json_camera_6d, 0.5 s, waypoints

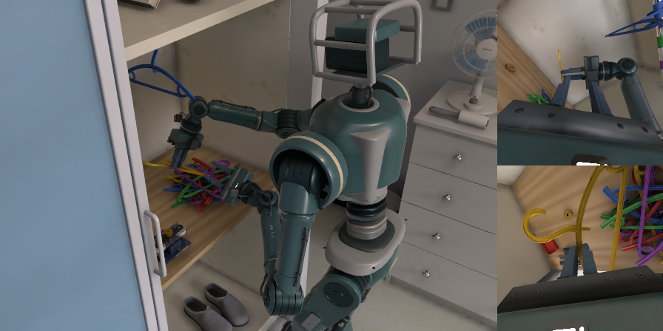R -237 -2 1614, -38 88 30, 60 -2 80, 10. L -110 17 1499, -79 -44 42, 49 -87 2, 36. Base. Camera 1084, -1 -83 -55
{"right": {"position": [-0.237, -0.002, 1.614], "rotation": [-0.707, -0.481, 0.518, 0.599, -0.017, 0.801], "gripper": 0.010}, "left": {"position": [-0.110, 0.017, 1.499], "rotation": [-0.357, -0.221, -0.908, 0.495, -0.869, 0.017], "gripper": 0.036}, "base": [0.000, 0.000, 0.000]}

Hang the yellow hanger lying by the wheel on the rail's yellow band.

{"right": {"position": [-0.245, -0.011, 1.587], "rotation": [-0.520, -0.518, 0.680, 0.727, 0.149, 0.670], "gripper": 0.000}, "left": {"position": [-0.126, 0.053, 1.511], "rotation": [-0.427, -0.069, -0.902, 0.328, -0.941, -0.083], "gripper": 0.036}, "base": [0.000, 0.000, 0.000]}
